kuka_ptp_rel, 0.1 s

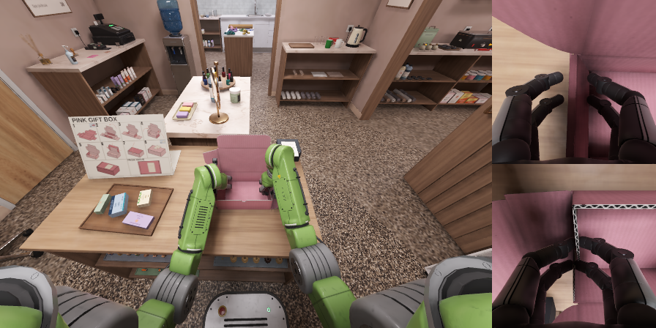R joints -11 -13 72 59 125 139 47, 530 -116 45, 18 0 -98, -1 100 0, 0, tips 18 -2 144, 18 13 146, -18 6 143, -18 -7 143. L joints -14 -20 61 79 139 106 -112, 572 111 44, 54 0 -84, -1 -100 0, 32, tips 18 25 147, 18 -23 146, -18 -22 146, -18 28 147. Torso joints 611. Base. Camera 112 -2 658, 69 -1 -73, -2 -100 0

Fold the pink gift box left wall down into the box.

L: SET_ring({ring_x 0.0, ring_y 1.1, ring_z 0.6})
